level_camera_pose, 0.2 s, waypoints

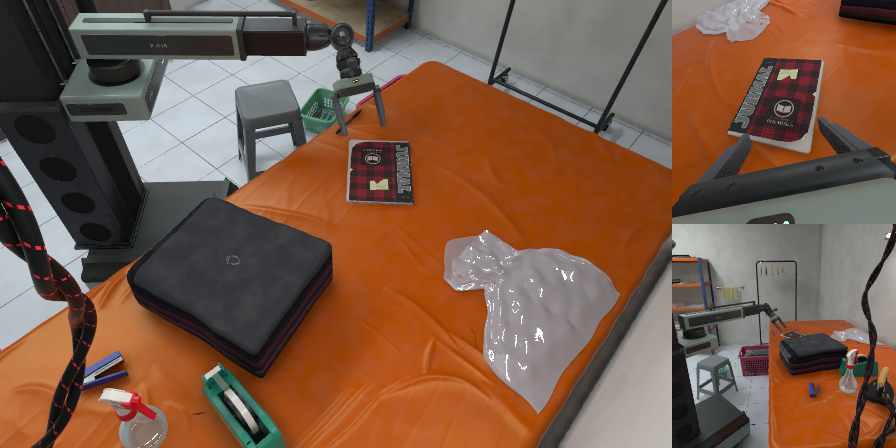R 85 919 1131, 25 74 -62, -93 0 -38, 110. Camera 1778, 0 77 64, 100 0 0
R521730533525574438407500462110

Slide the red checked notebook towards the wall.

R521734533
